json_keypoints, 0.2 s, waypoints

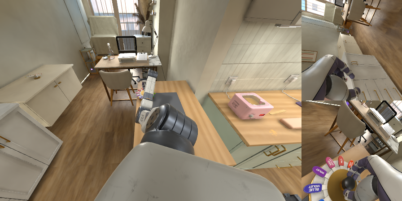R 343 -790 90, 0 1 -100, 66 -75 0, 27, tips 15 26 124, 24 68 125, 6 68 125, -10 41 58, -21 41 53. L 480 340 324, 55 15 -82, -35 93 -6, 12, tips 15 -28 125, 16 -66 126, 7 -43 74, -10 -40 66, -22 -39 59. Base. Head -73 42. Camera 74 -79 640, 22 -71 -67, -96 -29 0
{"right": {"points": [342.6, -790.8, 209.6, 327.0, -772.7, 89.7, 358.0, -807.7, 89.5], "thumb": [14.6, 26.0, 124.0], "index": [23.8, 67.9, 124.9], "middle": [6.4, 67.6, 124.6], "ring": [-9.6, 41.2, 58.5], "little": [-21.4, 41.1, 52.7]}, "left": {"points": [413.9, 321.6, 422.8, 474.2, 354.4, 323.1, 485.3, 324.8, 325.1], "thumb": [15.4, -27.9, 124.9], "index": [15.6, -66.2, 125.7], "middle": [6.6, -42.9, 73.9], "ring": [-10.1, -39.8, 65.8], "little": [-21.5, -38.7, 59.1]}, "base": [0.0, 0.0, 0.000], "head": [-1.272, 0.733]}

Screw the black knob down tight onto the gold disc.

{"right": {"points": [342.8, -791.4, 209.7, 340.2, -774.9, 89.7, 345.8, -806.8, 89.6], "thumb": [17.6, 33.0, 123.0], "index": [22.8, 64.9, 124.9], "middle": [6.4, 65.6, 124.5], "ring": [-10.6, 41.9, 57.7], "little": [-21.1, 40.5, 53.1]}, "left": {"points": [414.2, 320.3, 422.7, 474.3, 354.1, 323.3, 485.8, 324.1, 325.2], "thumb": [15.2, -27.3, 124.8], "index": [15.4, -67.0, 125.8], "middle": [6.6, -43.0, 74.1], "ring": [-10.2, -39.6, 65.2], "little": [-21.2, -38.7, 59.1]}, "base": [0.7, 0.3, 0.000], "head": [-1.269, 0.733]}
